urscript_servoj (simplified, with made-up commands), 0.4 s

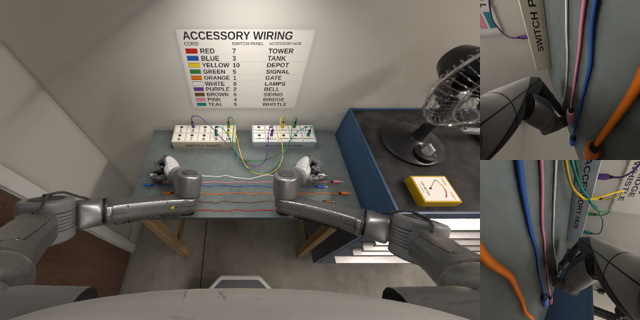R joints 26 33 -70 92 -23 -103 46, 549 -312 16, 0 -87 -50, 100 -1 0, 0, tips 17 39 134, 20 61 136, 7 47 70, -11 45 62. L joints 32 39 -80 95 -12 -105 56, 547 332 16, -2 86 -51, -100 -2 0, 0, tips 17 -40 134, 17 -62 136, 7 -48 70, -11 -45 61. Torso joints 854. Base. Head 0 54. Camera 128 0 703, 58 0 -81, 0 -100 0
right: servoj([0.4485, 0.5811, -1.2159, 1.6104, -0.3967, -1.7962, 0.8087])
right: rq_move(255)
right: set_thumb([0.017, 0.039, 0.134])
right: set_index([0.020, 0.061, 0.136])
right: set_middle([0.007, 0.047, 0.070])
right: set_ring([-0.011, 0.045, 0.062])
left: servoj([0.5668, 0.6812, -1.3981, 1.6628, -0.2173, -1.8368, 0.9736])
left: rq_move(255)
left: set_thumb([0.017, -0.040, 0.134])
left: set_index([0.017, -0.062, 0.136])
left: set_middle([0.007, -0.048, 0.070])
left: set_ring([-0.011, -0.045, 0.061])
set_torso([0.854])
set_base([0.000, 0.000, 0.0000])
set_head([0.0015, 0.9486])

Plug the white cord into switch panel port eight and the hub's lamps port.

right: servoj([0.4524, 0.5850, -1.0990, 1.8149, -0.3378, -1.8870, 0.8269])
right: rq_move(254)
right: set_thumb([0.019, 0.051, 0.130])
right: set_index([0.019, 0.047, 0.131])
right: set_middle([0.007, 0.048, 0.068])
right: set_ring([-0.011, 0.047, 0.060])
left: servoj([0.5555, 0.7621, -1.2550, 1.8910, -0.1545, -1.8877, 1.0117])
left: set_thumb([0.018, -0.051, 0.132])
left: set_index([0.019, -0.051, 0.132])
left: set_middle([0.007, -0.049, 0.067])
left: set_ring([-0.011, -0.046, 0.060])
set_torso([0.855])
set_base([0.000, 0.000, -0.0002])
set_head([0.0043, 0.9480])
